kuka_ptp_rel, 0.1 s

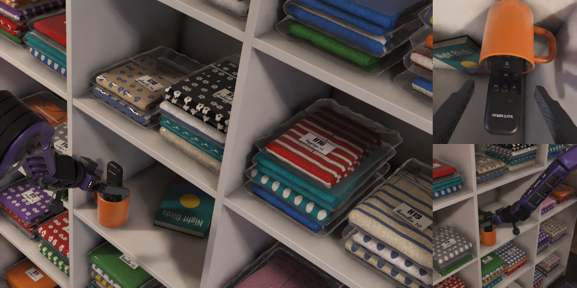R joints 19 36 40 120 44 -36 -49, 618 100 131, 80 0 -61, 0 100 0, 80. Torso joints 47. Camera -165 -727 1094, 67 46 -58, 64 -76 13

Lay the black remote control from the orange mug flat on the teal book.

PTP_REL {A1 -0.11, A2 0.28, A3 -0.18, A4 -0.41, A5 -0.01, A6 0.15, A7 -0.16}
